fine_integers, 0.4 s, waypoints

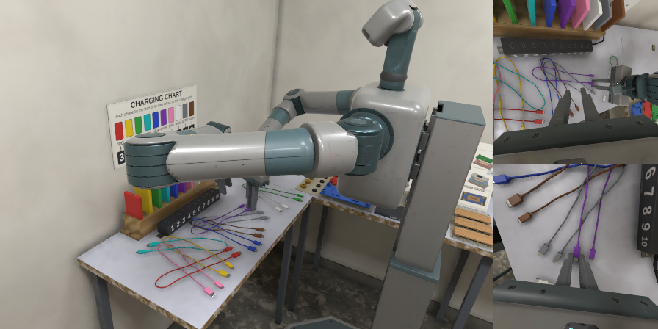R 487 -87 17, 0 0 -100, 96 -27 0, 15. L 502 91 179, 14 -44 -89, -1 -90 44, 26. Base. Camera -51 961 733, 44 -80 -41, -86 -50 6
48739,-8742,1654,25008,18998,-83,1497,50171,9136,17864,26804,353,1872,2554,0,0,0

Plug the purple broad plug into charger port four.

50254,-5539,9391,27761,20900,4663,0,47806,5448,18813,25702,113,379,2554,-5,18,-4
